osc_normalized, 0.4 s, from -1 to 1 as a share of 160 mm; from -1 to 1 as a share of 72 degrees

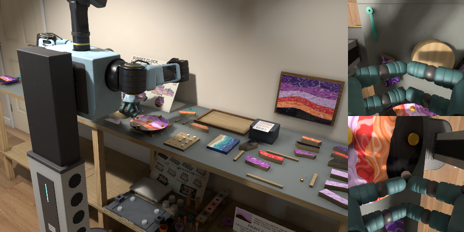R 344 34 65, -21 -9 -97, -97 -6 22, 2, tips 19 -8 109, 19 10 109, -19 6 108, -19 -6 108. L 395 236 127, 0 0 -100, 100 0 0, 0, tips 19 7 108, 19 -6 109, -19 -6 108, -19 7 108. Base. Camera -676 -919 649, 77 52 -38, 57 -82 4

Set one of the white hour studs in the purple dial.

[-0.010, -0.005, -0.056, 0.027, -0.029, 0.068, 1.00, 0.000, 0.000, 0.000, 0.000, 0.000, 0.000, 0.000, 0.000, 0.000, 0.000, 0.000, 0.000, 0.000, 0.000, 0.000, 0.000, 0.000, 0.000, 1.00, 0.000, 0.000, 0.000, 0.000, 0.000, 0.000, 0.000, 0.000, 0.000, 0.000, 0.000, 0.000, 0.000, 0.000, 0.000]
